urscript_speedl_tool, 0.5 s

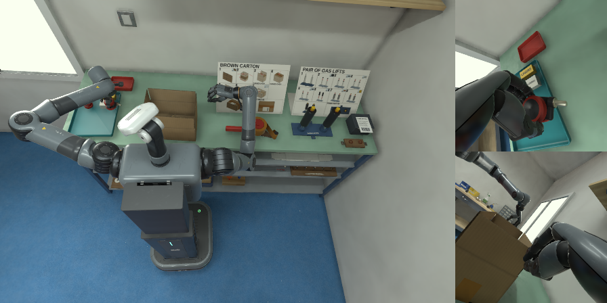R -11 1018 903, -64 76 9, -76 -65 10, 0, tips 17 41 123, 24 52 124, 6 50 124, -13 51 121. L -547 1045 873, -10 93 -34, 33 -29 -90, 41, tips 16 -17 123, 26 -75 124, 6 -73 125, -15 -69 121. Base. Camera 2044, 7 86 50, 100 -8 0

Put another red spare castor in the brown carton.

speedl(in_tool([0.000, 0.000, 0.000, 0.00, 0.00, 0.00]), a=5) # right
rq_move(255) # right
set_thumb([0.000, 0.000, 0.000]) # right
set_index([0.000, 0.000, 0.000]) # right
set_middle([0.000, 0.000, 0.000]) # right
set_ring([0.000, 0.000, 0.000]) # right
speedl(in_tool([0.158, 0.123, -0.121, -0.02, -0.14, 0.46]), a=5) # left
rq_move(186) # left
set_thumb([0.000, 0.000, 0.000]) # left
set_index([0.000, 0.000, 0.000]) # left
set_middle([0.000, 0.000, 0.000]) # left
set_ring([0.000, 0.000, 0.000]) # left
set_base([0.000, 0.000, 0.000])
